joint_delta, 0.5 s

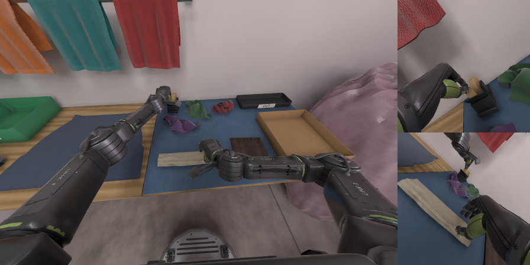R joints 58 38 -85 129 8 -79 77, 437 -45 852, 30 9 -95, 91 26 31, 31, tips 15 23 125, 21 70 125, 4 70 126, -13 71 122, -27 73 109. L joints 72 9 -73 29 3 -15 68, 826 136 905, 62 -5 -78, -78 8 -63, 0, tips 13 -41 125, 16 -53 126, 6 -44 64, -10 -40 58, -21 -40 52. Torso joints 374. Base. Head -3 46. Camera 104 -5 1344, 69 -3 -72, -5 -100 0

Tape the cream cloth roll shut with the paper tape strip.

R500500500500500500500501t500500500i500500500m500500500r500500500l500500500 L530446469381572559459500t503476490i505524489m500499499r500497498l500499499 B500500500
